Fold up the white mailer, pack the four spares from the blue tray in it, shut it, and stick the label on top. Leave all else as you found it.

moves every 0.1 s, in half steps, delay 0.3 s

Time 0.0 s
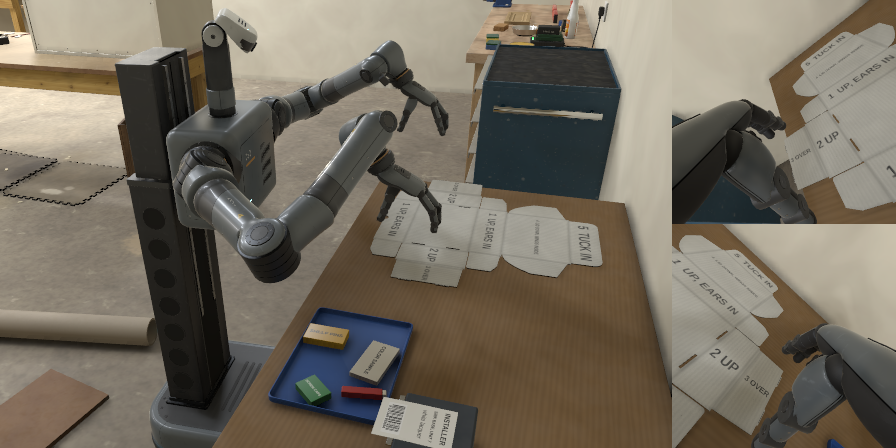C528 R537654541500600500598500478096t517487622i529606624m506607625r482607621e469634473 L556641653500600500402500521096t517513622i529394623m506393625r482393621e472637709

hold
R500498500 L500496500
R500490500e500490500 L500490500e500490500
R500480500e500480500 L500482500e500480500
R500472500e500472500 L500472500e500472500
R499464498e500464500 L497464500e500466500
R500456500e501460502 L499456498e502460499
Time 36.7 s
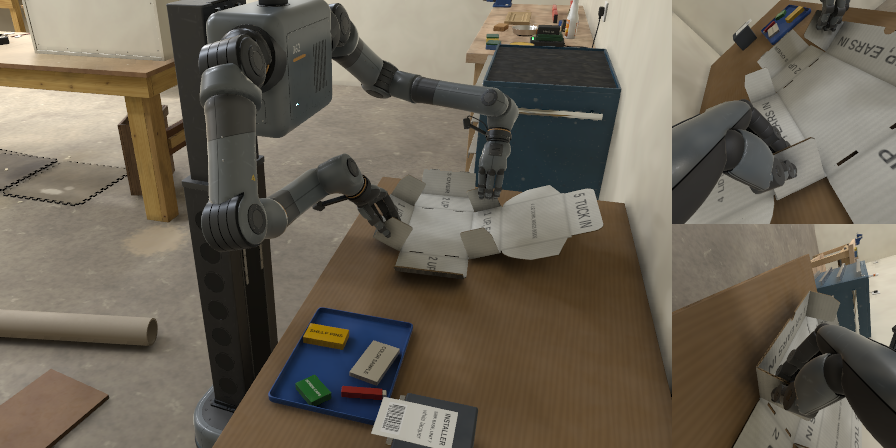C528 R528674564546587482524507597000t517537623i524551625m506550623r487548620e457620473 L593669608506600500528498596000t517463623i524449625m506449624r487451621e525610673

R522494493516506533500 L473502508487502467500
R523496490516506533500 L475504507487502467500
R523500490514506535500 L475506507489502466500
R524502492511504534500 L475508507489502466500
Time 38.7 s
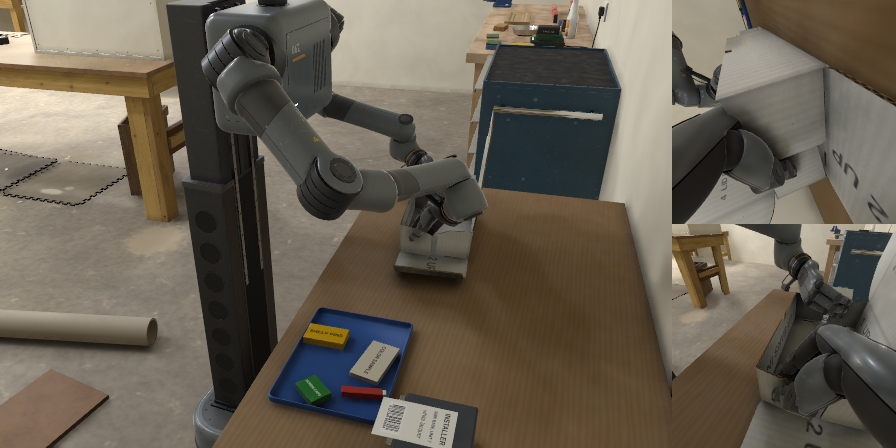C528 R543674559447583517529499596000t517538623i524552625m506551623r487549620e496607480 L576675613587541474529500596000t517462623i524449625m506449624r487451621e467615674

Ri500501500
Rt500499500i500501500m500502500r500502500
Rt500499500i500502500m500502500r500503500
Rt500497500i500503500m500504500r500504500
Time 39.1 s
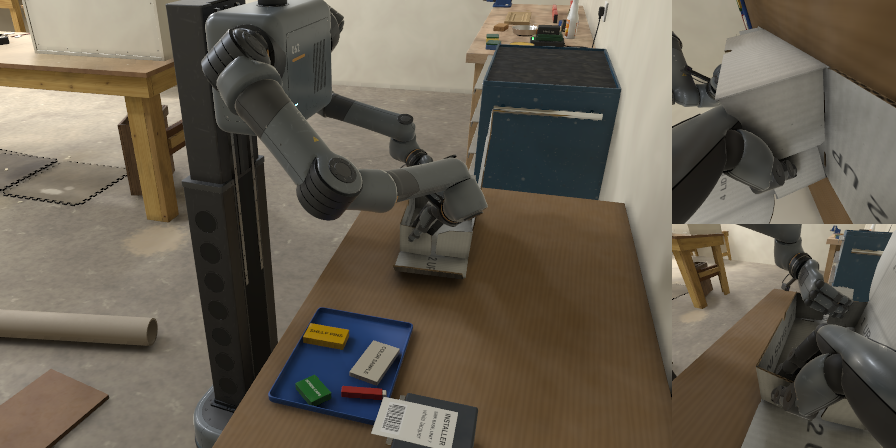C528 R543675559447583517529499596000t517536623i524553625m506552624r487550620e496607480 L576675613587541474529500596000t517462623i524449625m506449624r487451621e467615674

Rt500491500i501510500m500509500r499508500
Rt500486500i501513500m500514501r499513500
Rt500483500i501516500m500517501r499516501
Rt500483500i501516500m500518501r498517501 Li498523488r501507496
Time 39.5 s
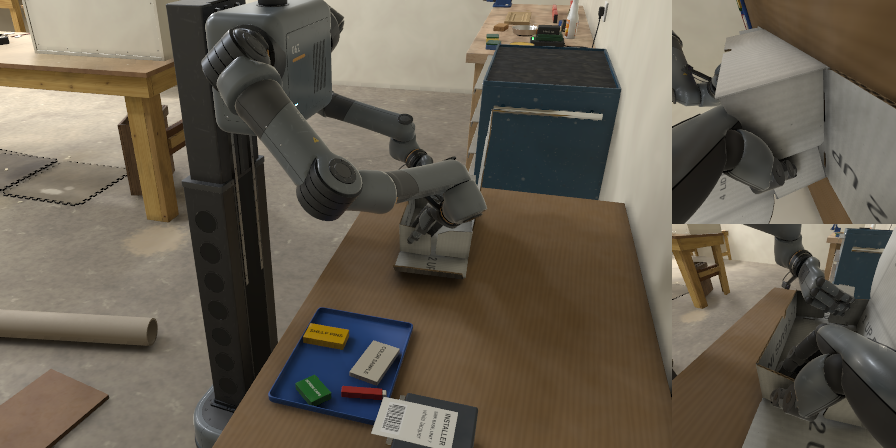C528 R543675559447583516529500596006t517534623i524556625m506555623r487554620e496607480 L576675613587542474529500596000t517462623i524449625m506449624r487451621e467615674

Rt500484500i502518500m500518500r498520501
Rt500485501i502518500m500513501r498522500
Rt500483500i502518500m500518500r499517500
Rt500482498i502517499m500519499r499516500
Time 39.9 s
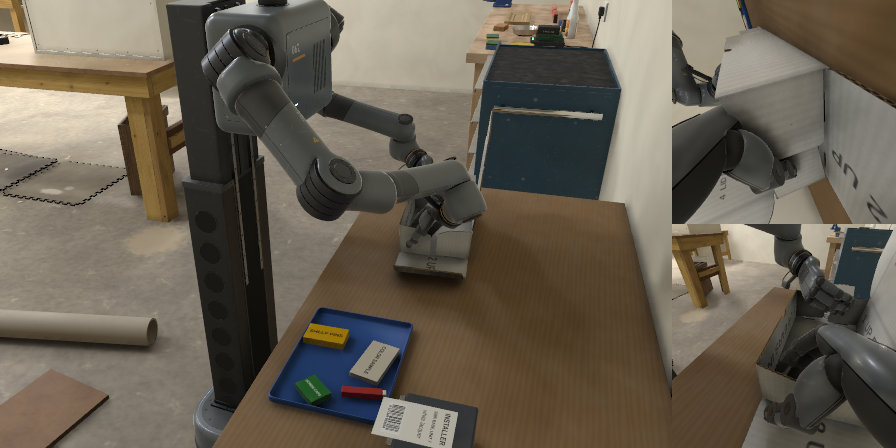C528 R543676559447583516529500596052t517511623i526579625m506580625r485577621e496607480 L576675613587542474529500596000t517462623i524449625m506449624r487451621e467615674

Rt501486498i501514498m500517499r499514500
Rm500511500
Rt500497499m500505500r499507499
hold
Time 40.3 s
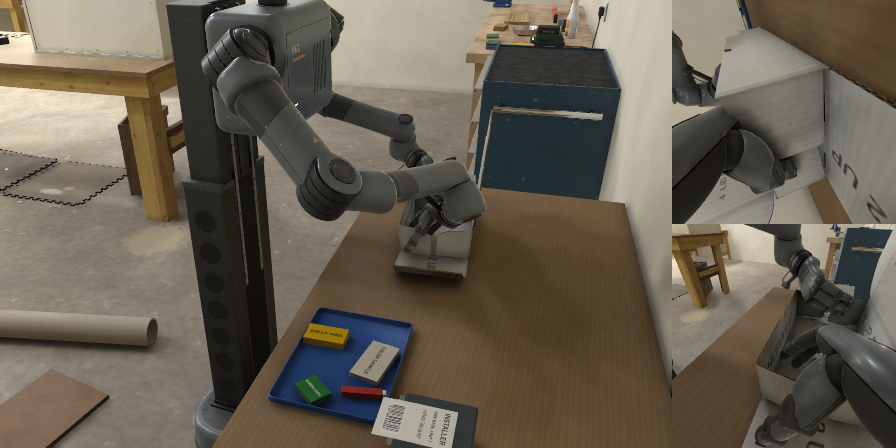C528 R543676559447583516529500596091t517492623i528600625m506600625r483598622e496607480 L576675613587542474529500596000t517462623i524449625m506449624r487451621e467615674

R501500502i500501500e489516506
Re470544520
Re458560534 Lm500504498
R501500502e458562544
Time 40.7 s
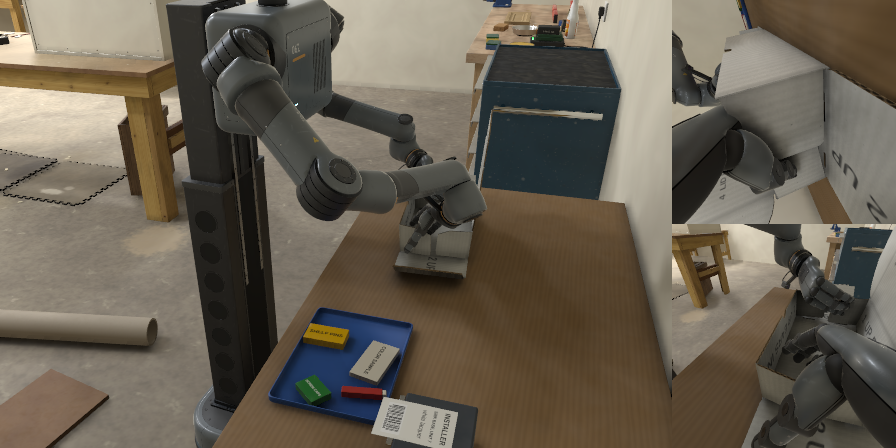C528 R543676559447583516529500596096t517487622i529606623m506607625r482607621e496607480 L576675613587542474529500596000t517462623i524449625m506449624r487451621e467615674

Re460558553
Re463554561
Re467548566
R503500500e472540572
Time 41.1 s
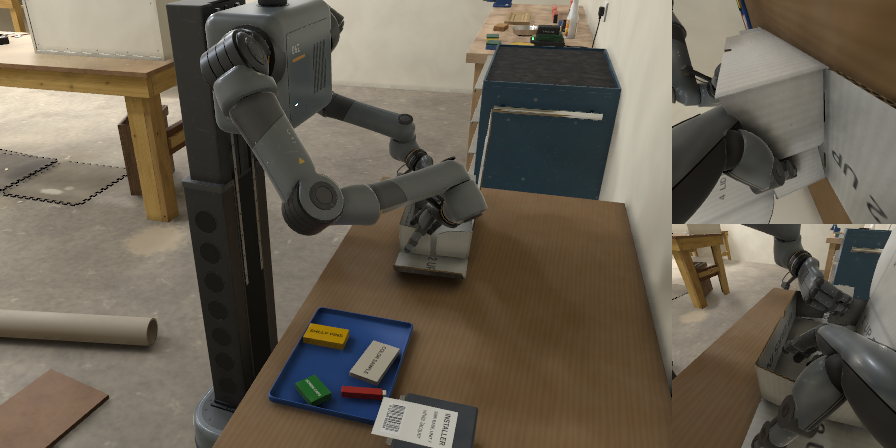C528 R543675559447583517529500596096t517487622i529606623m506607625r482607621e488619487 L576675613587542474529500596000t517462623i524449625m506449624r487451621e467615674

Re477534578
R501500502e484520558
Re494508525
hold
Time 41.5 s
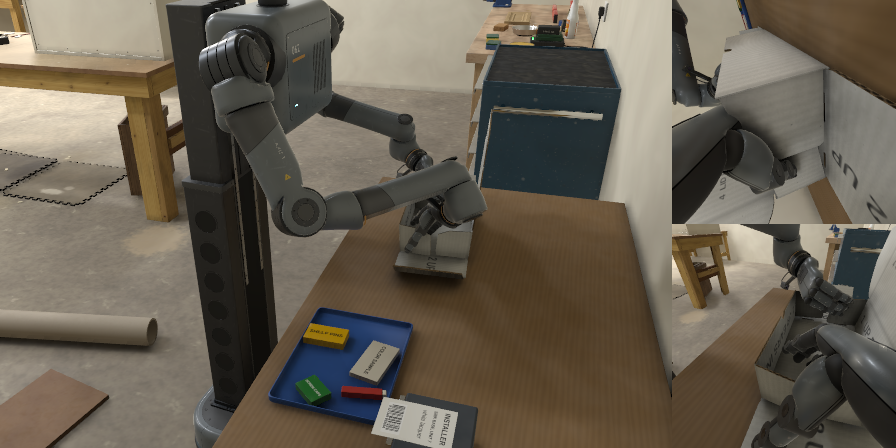C528 R543675559446583517530500595096t517487622i529606623m506607625r482607621e480629501 L576675613587542474529500596000t517462623i524449625m506449624r487451621e467615674

hold
hold
hold
hold
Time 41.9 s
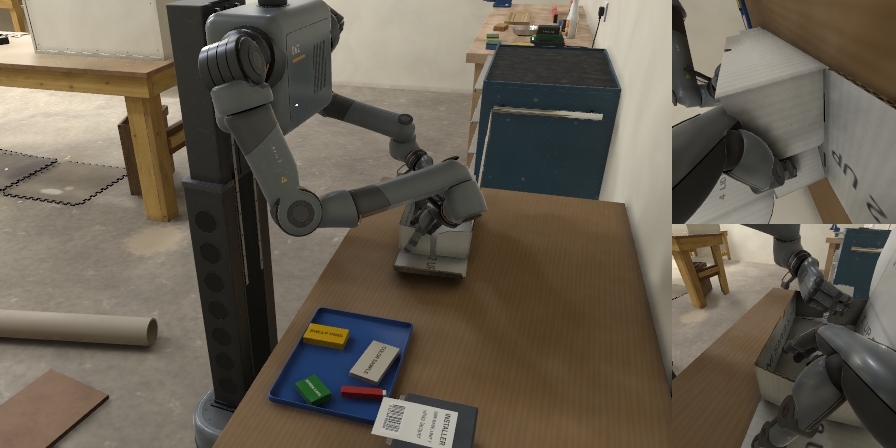C528 R543676559446583517529500596096t517487622i529606623m506607625r482607621e478632509 L576675613587542474529500596000t517462623i524449625m506449624r487451621e467615674

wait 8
R497482500493500478500t500510502i500497501m500497500r500497500e476500468
R496464501487498454500t500515502i499492501m500492500r501491500e452504454
R491458502485498448500t500517501i499489501m500488500r501488500
R490460503485498448500t500513500i499488500m500488500r501488500
R491460502485498448500t500513500i499488500m500488500r501488500 Lt505469485m500503498r501508495
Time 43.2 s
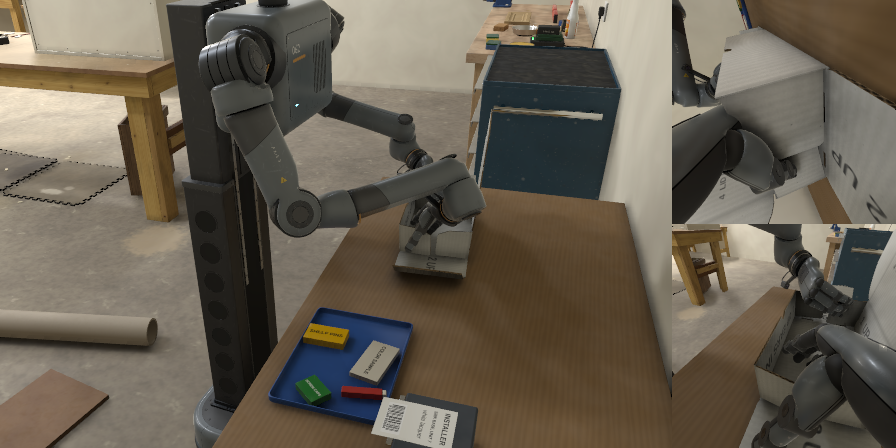C528 R543673559457589513529500596096t517492623i529604624m506605625r482605621e473632503 L576675613587542474529500596000t517462623i524449625m506449624r487451621e467615674

R493460498485496448500i499488500m500488500r501488500
R492464493484496447500t500509500i499488500m500488500r501488500
R491470485485496448500t500506500i499489500m500488500r501489500e432500484
R488476464493494458500t500503500i500495500m500495500r500495500e423496486
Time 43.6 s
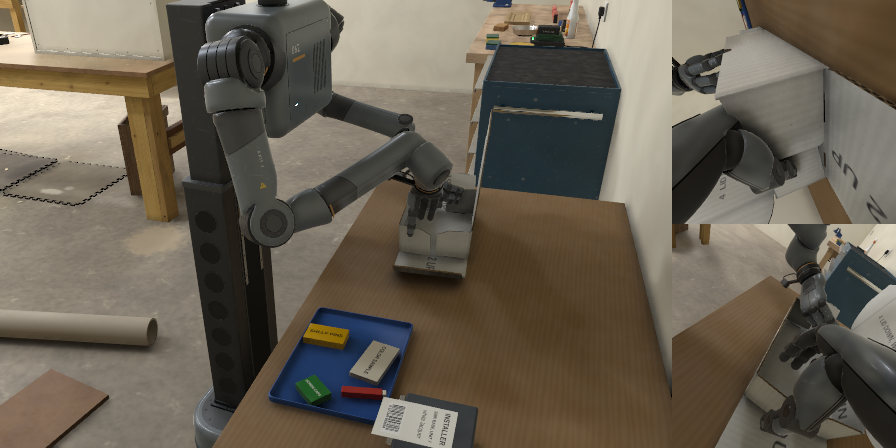C528 R542665559491600503528499596065t517509623i527590625m506591625r483591621e464634499 L576675613587542474529500596000t517462623i524449625m506449624r487451621e467615674

R487482440500490467500t500502500i500497500m500495500r500496500e424484470
R487494417506486478500t500505499i500496499m500498499e433468448
R487504401510486487500t499500500i500498500m500498500e445460439
R502516398514488499500t500503500i500497500m500498500e475464444
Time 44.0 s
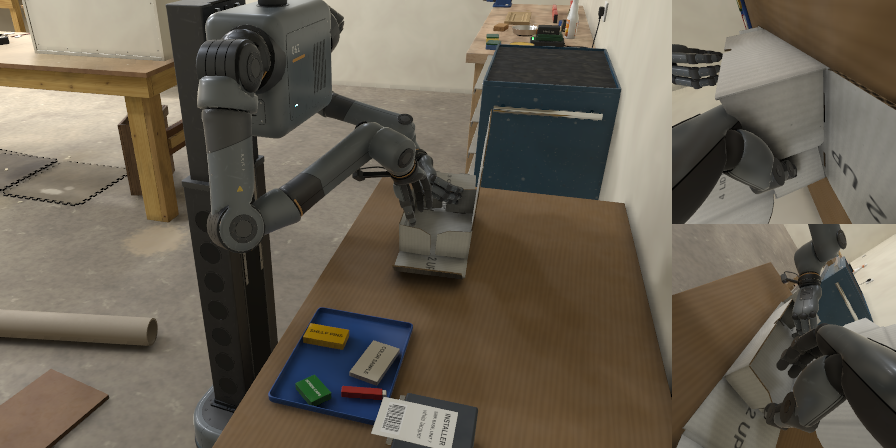C528 R541657552532595495522497597043t517517624i526577625m506578625r485577621e444632492 L576675613587542474529500596000t517462623i524449625m506449624r487451620e467615674

R521528406516490511500t500498500i500501500m500500501e513474457 Li498523488m500503499r500507496
R544544423517496525500t500499500i500501500
R557558443521502534500
R544574462527502522500
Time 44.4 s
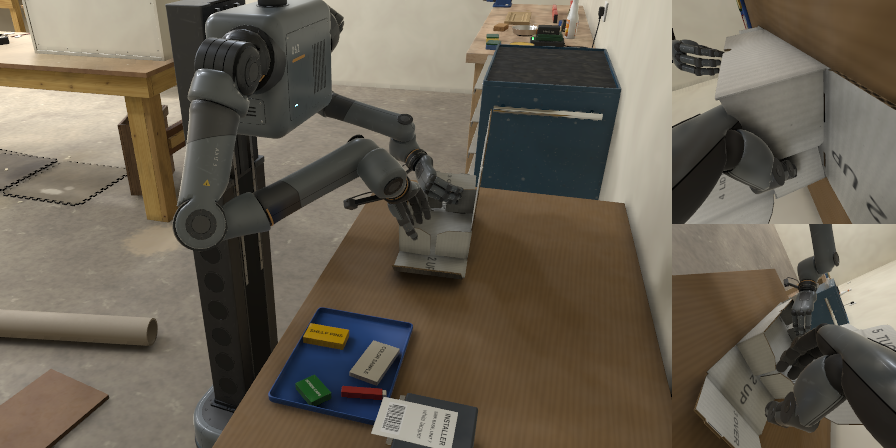C528 R540659531538592507512487598037t517520623i526573625m506575624r485575621e439624481 L576675613587542474529500596000t517462623i524449625m506449624r487451620e467615674

R523584480528500506500
R511562511522500499500
R513530540513502497500
R516514553507502500500
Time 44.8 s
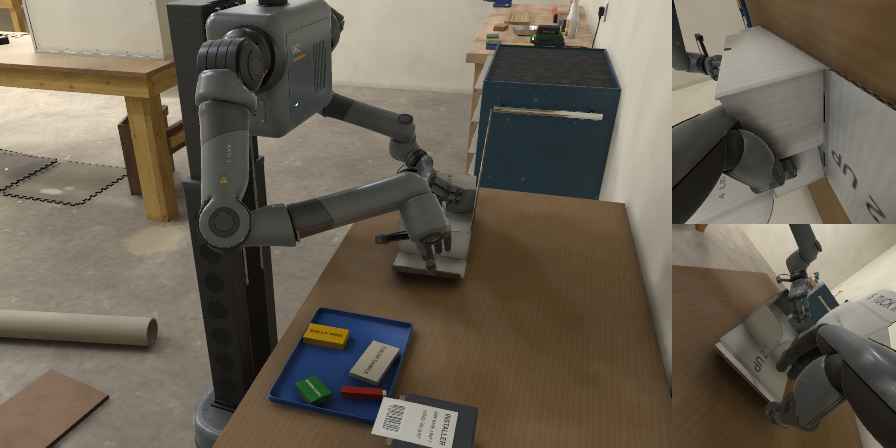C528 R549671521522595522515475596040t517519623i526575625m506575625r485575621e451625480 L576675613587542474529500596000t517462623i524449625m506449624r487451620e467615674

R514512555506500498500
R515512552508500497500
R513506546509500498500
R509486531509500498500
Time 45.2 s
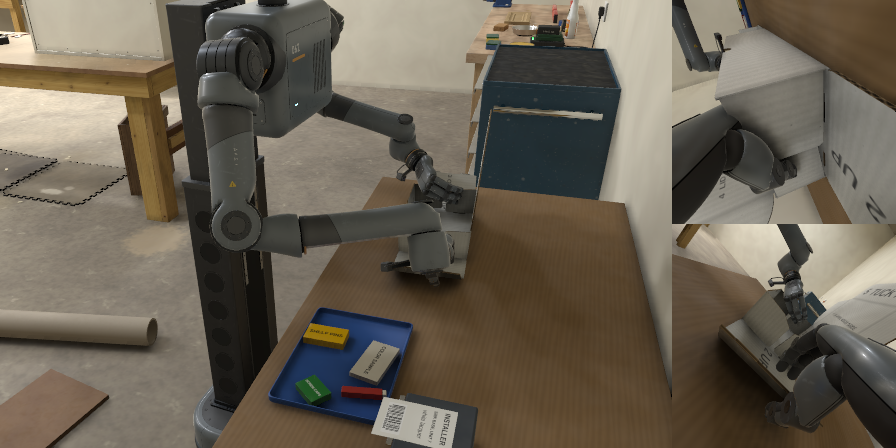C528 R552680529523591534515462591040t517519623i526575625m506575625r485575621e455629487 L576675613587542474529500596000t517462623i524449625m506449624r487451620e467615674

R505464519507500500500
R505446524500500500500
R508438534490500503500t501504500
R515438552481502505500t501506500
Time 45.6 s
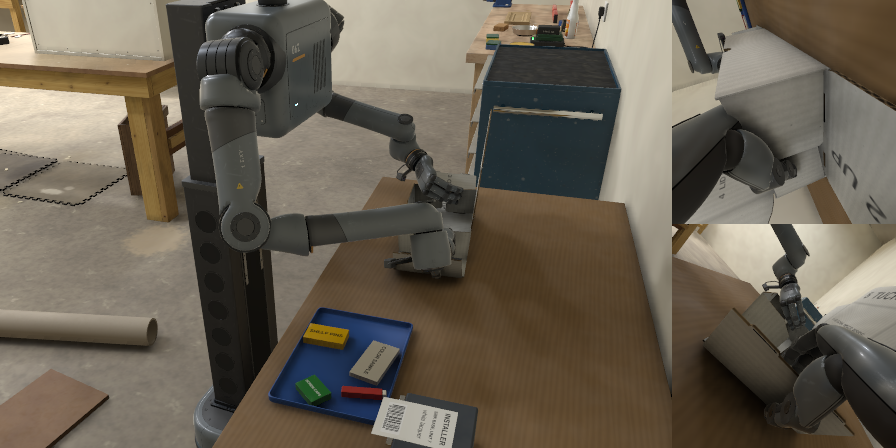C528 R554680537524589539515457589042t516516623i526575625m506575625r485575621e457630489 L576675613587542474529500596000t517462623i524449625m506449624r487451620e467615674

R518442567474506505500t502507500e532502506
R522452579469506506500e546504520
R520460575474506505500t501506500
R507452520502504499500t501506500
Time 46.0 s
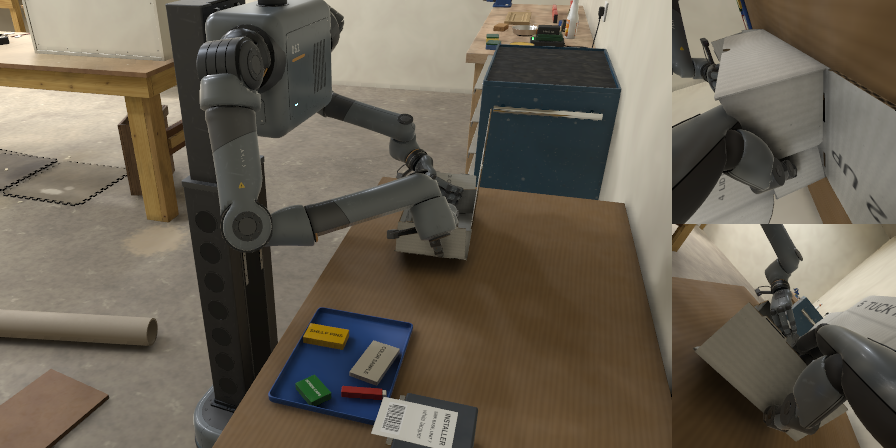C528 R556666546523593530517466593043t516515624i526575625m506575625r485575621e460630489 L576675613587542474529500596000t517462623i524449625m506449624r487451620e467615674

R492442453532498493500
R480454412541496491500
R478476399535496493500t500501499e449494476
R478498399525496496500t499498499
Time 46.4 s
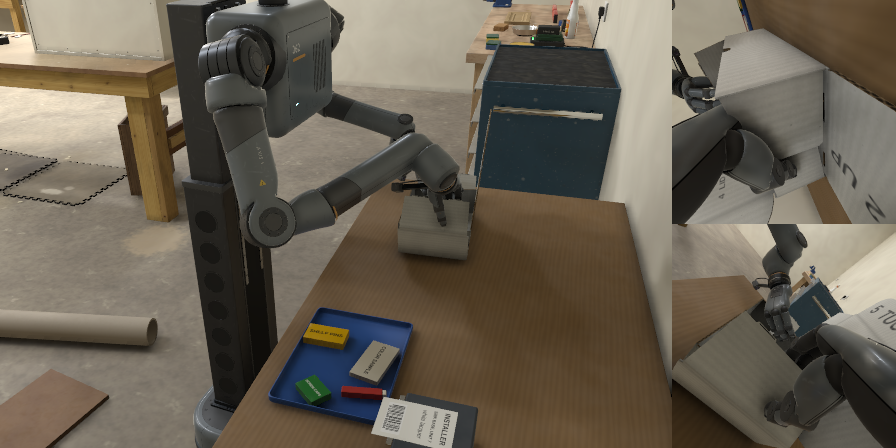C528 R559657556522596519520476595038t517520624i526575625m506575625r485575621e466630491 L576675613587542474529500596000t517462623i524449625m506449624r487451620e467615674

R477512401518496497500t499496500
R476518400513498497500
R477520404512498499500
R488512441507498500500
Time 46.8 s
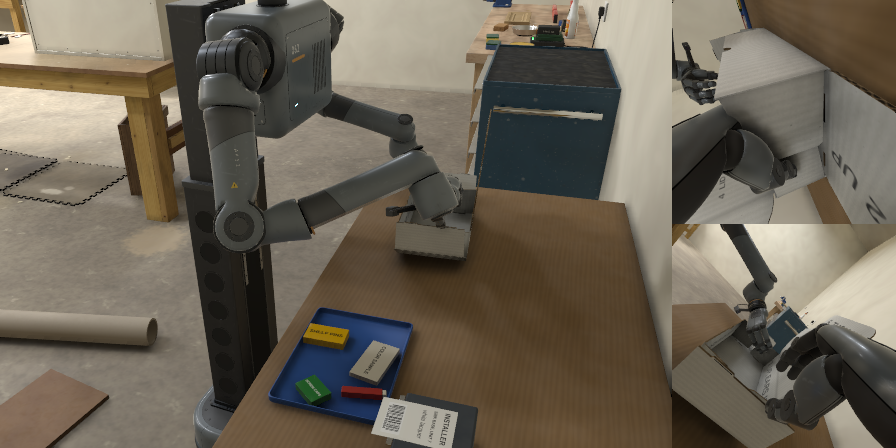C528 R554651533526586545515451586037t517521623i526575625m506575625r485575621e453628484 L576675613587542474529500596000t517462623i524449625m506449624r487451620e467615674

hold
R501500502
hold
hold
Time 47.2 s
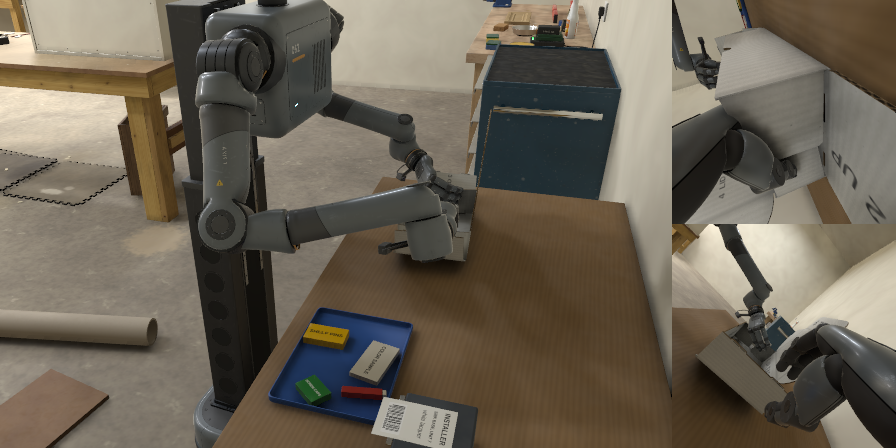C528 R550654518526582551513444582040t517519624i526575625m506575625r485575621e451626482 L576675613587542474529500596000t517462623i524449625m506449624r487451620e467615674

hold
hold
R500534503503500500500t500503500i500498500m500496499r500497500
R497568502504502499500t500505500i500495500m500494499r500495500
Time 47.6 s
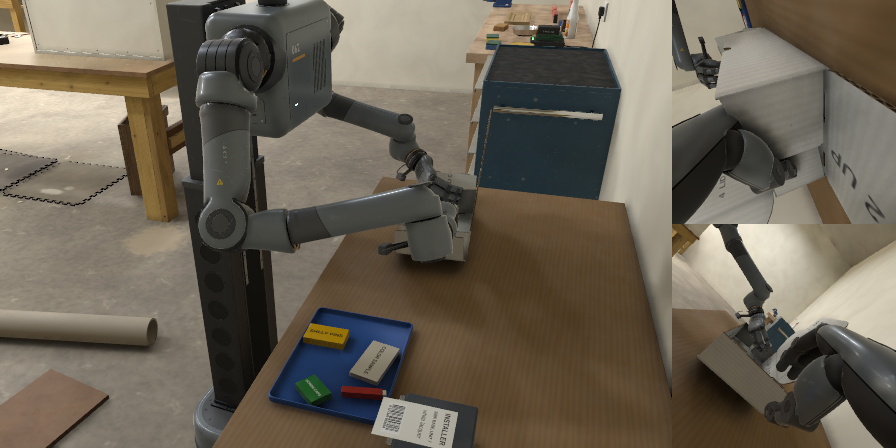C528 R550654518526582551513444582040t517519624i526575625m506575625r485575621e451626482 L576675613587542474529500596000t517462623i524449625m506449624r487451620e467615674

R496580501504502499500t500505500
R496574505504502499500t500501500i500501500m500501500r500496500
R506540531509504498500t500507499i500497500m500499500
R515506556510506497500t500501500i500498500
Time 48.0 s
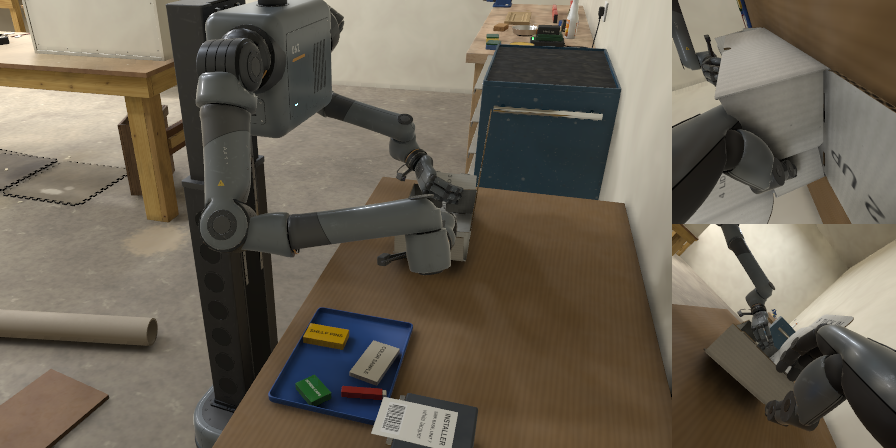C528 R549664518527581553514443581032t517522624i526571625m506571624r485572621e451628485 L576675613587542474529500596000t517462623i524449625m506449624r487451620e467615674

R518492569512506499500t500505499i500497500
R519488571513506497500t501512497i499493498m500496499
R520480573519508495500t500499500i500499500m500499500
R520474575524506495500t500495501i500502501m500500501 Lt504469485i498524487r500506496
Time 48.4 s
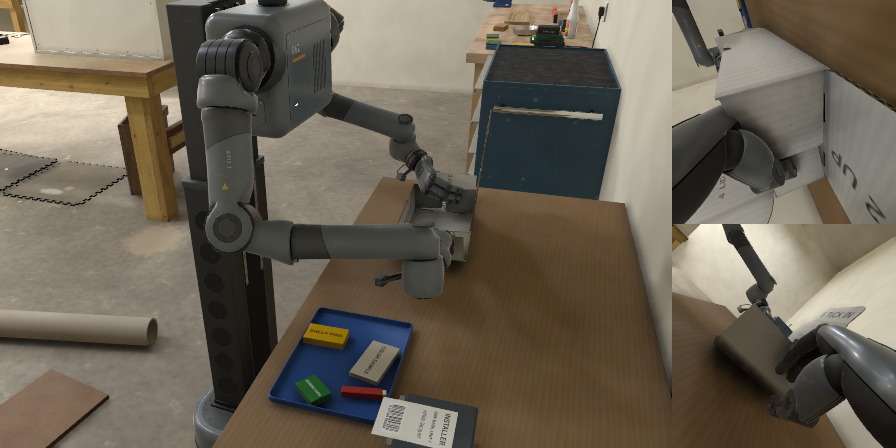C528 R551670526530576558515437576026t517526623i526569625m506569624r485569621e452632491 L576675613587542474529500596000t517462623i524449625m506449624r487451620e467615674

R522480579521504494500m500502501
R522492579515504496500
R517504565490502503500i500503500
R513512543465502510500
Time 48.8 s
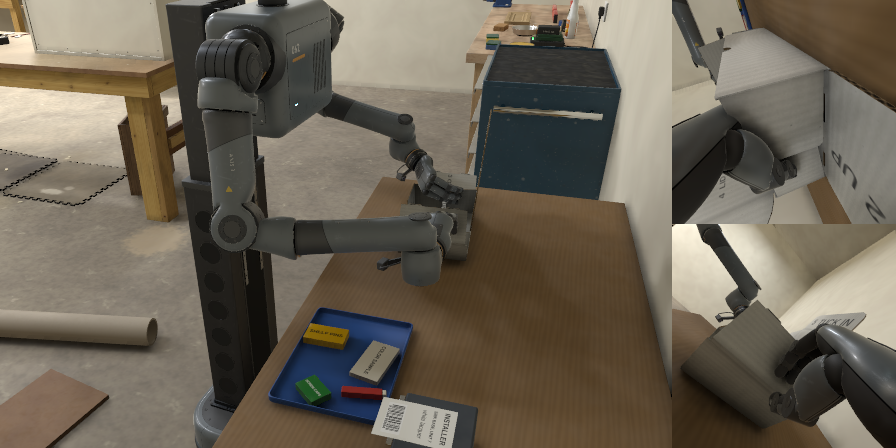C528 R554666541534567566517427566022t517528623i525566624m506568624r485569621e452634498 L576675613587542474529500596000t517462623i524449625m506449624r487451620e467615674

R507514525449504509500 Lr500505497
R503514518445508504500
R503518513445510497500
R503522510446512491500i500499500 L503508500
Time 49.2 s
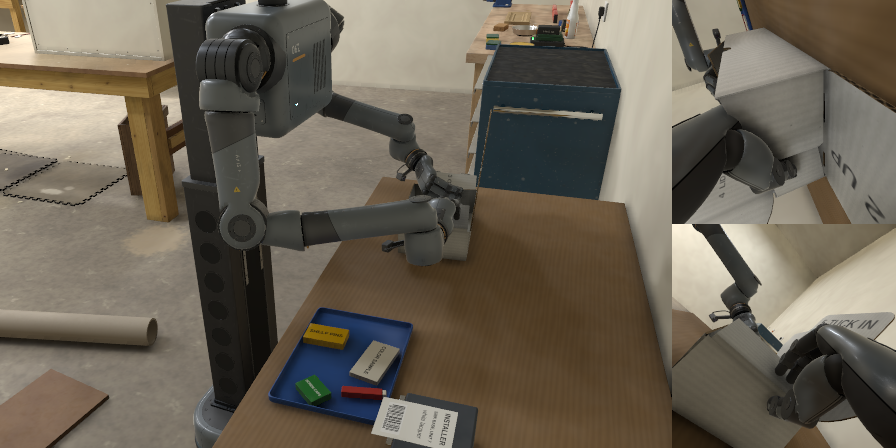C528 R558666554534572560519432571027t517525623i526569625m506569625r485569621e454635502 L576675613587542474529500596000t517463623i524449625m506449624r487450620e467615674

R505526509453512481500i500498500
R505530506461512472500
R504530502469512466500i500497500
R503530500475510464500
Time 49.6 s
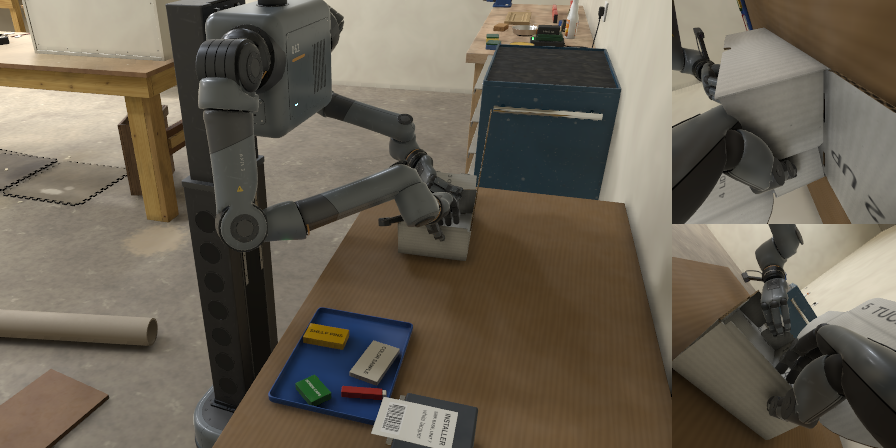C528 R559671557540589520525469592028t517525623i526571625m506569625r485569621e451635500 L576675613587542474529500596000t517462623i524449625m506449624r487450620e467615674

R503532498483508465500i500497500e455504537
R503528498487506467500i500497500
R500520497493504480500i500497500
Ri500497500
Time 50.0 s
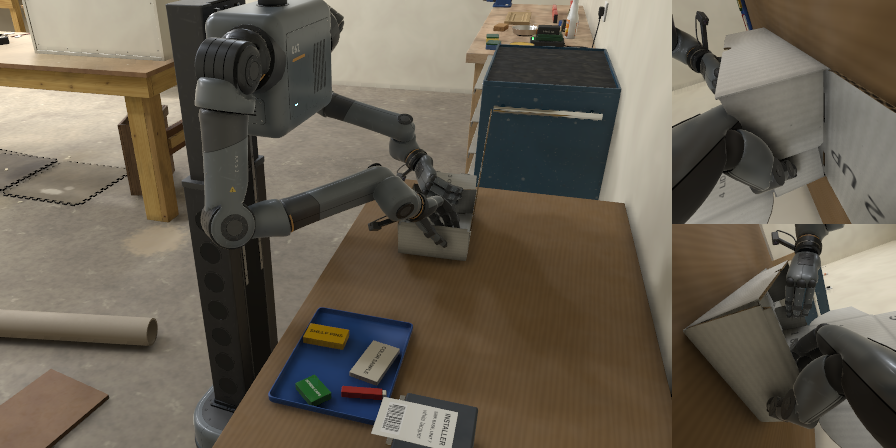C528 R560675557560580499526481595028t517525623i526570625m506569625r485569621e444636506 L576675613587542474529500596000t517462623i524449625m506449624r487450620e467615674

Ri500496499
Lr500504498
Rt500502500m500497500r500497500
R503508490t500504500i500498500m500495500r500495500
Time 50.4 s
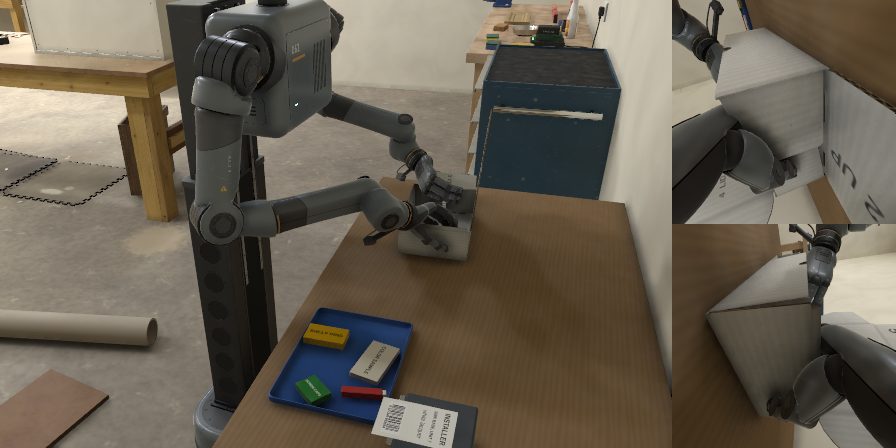C528 R560678557571570494526482595028t517525623i526570625m506569625r485569621e439636510 L576675613587542474529500596000t517462623i524449625m506449624r487450620e467615674

R502512486t500499500i500499500m500495500
Rt500499500i500498500m500499500r500496500
Rt501512497i499491498m500496498
Rt502526492i499484495m500492497
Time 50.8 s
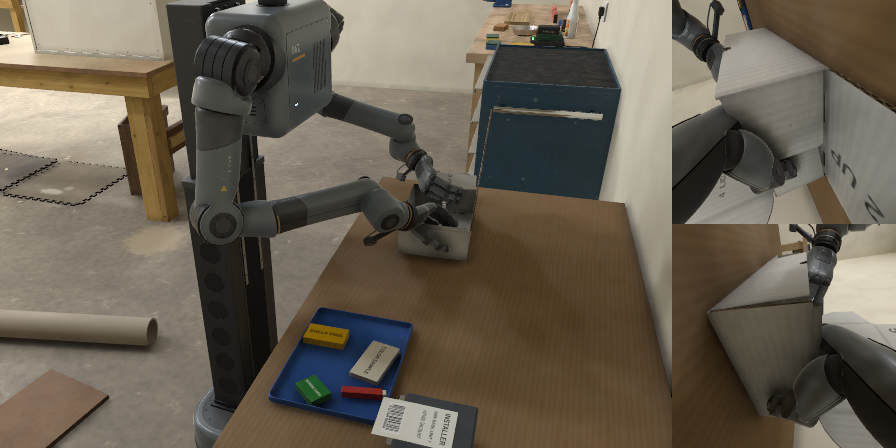C528 R560679556572570494526482595025t517527623i526570625m506567625r486564621e439636509 L576675613587542474529500596000t517462623i524449625m506449624r487450620e467615674

R503508490t504532487i498479493m500489496r500495498
Rt504528488r500494498
Rt505527489i498481494m500489496
R502504496499500498500
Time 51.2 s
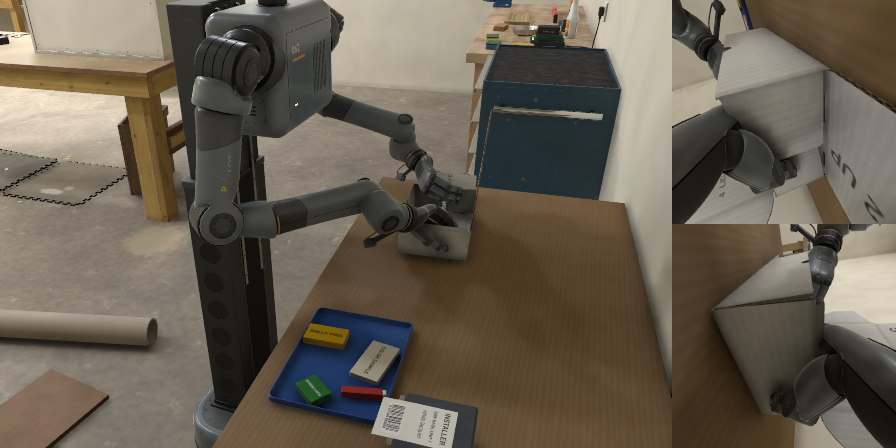C528 R560679556571570494526482595018t516532622i525567624m506565624r486563621e439636509 L576675613587542474529500596000t517462623i524449625m506449624r487450620e467615674

Ri499483494r500494498
hold
hold
R503512498
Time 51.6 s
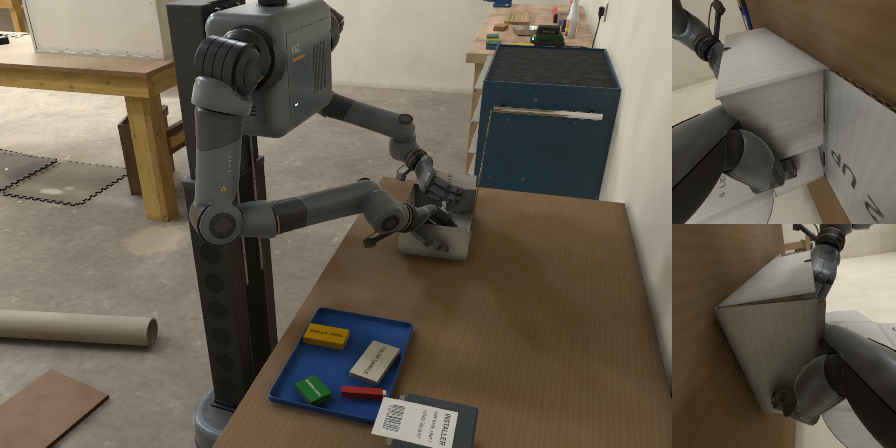C528 R560679556571570493526483595013t516534622i525564624m506563624r486562621e439636510 L576675613587542474529500596000t517462623i524449625m506449624r487450620e467615674

R504520499
R503528498
R503536498t505527488m500492497r500496499
R503536498
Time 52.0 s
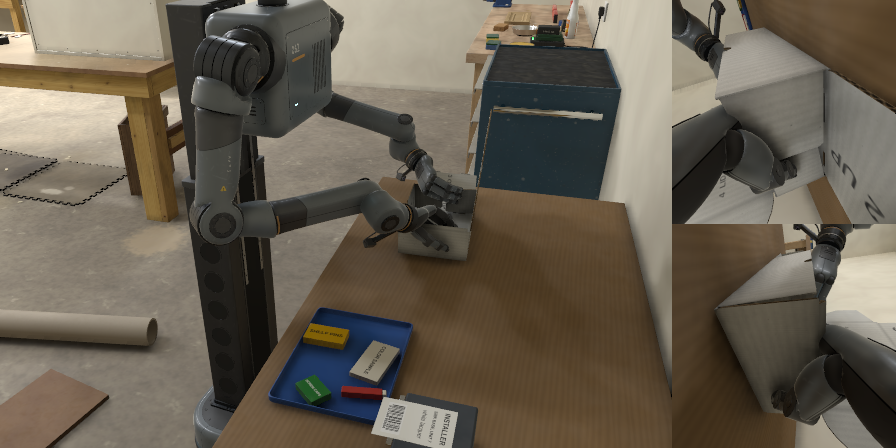C528 R560680556571570492526483595012t515534622i525563624m506563624r486562621e439636510 L576675613587542474529500596000t517462623i524449625m506449624r487450620e467615674

hold
Rm500494497
R504534499
hold
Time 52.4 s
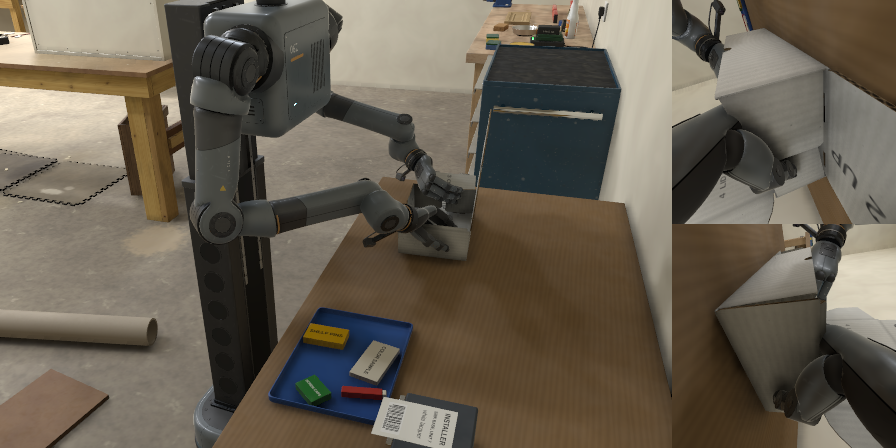C528 R560680556570571492528483595009t514535621i525559623m506561623r486562621e439637511 L575675613587542474529500596000t517462623i524449625m506449624r487450620e467615674

hold
hold
Rt506519493i499493497m500496498r500497499
Rt505514496i500496498m500498499r500498500
